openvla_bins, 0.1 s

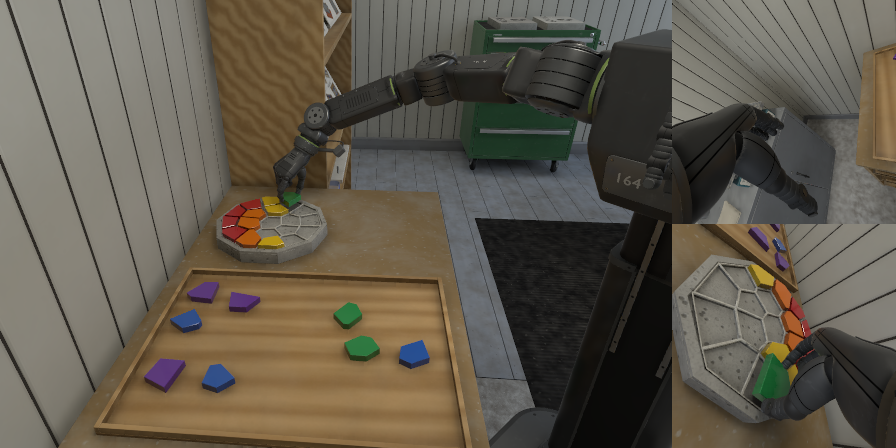R -116 -72 1164, -13 78 61, -69 37 -62, 27, tips 12 11 105, 12 64 105, 6 38 53, -8 34 48, -18 34 44. L 276 -50 366, 2 86 51, 77 -34 54, 81, tips 13 10 103, 18 -89 104, 3 -90 105, -11 -90 102, -24 -88 86. Base. Camera 586, -1 -86 -51

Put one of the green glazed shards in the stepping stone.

128 129 128 128 128 128 38 128 128 128 128 128 128 128 128 128 128 128 128 128 128 128 128 128 128 128 128 128 255 128 128 128 128 128 128 128 128 128 128 128 128 128 128 128 128 128 128
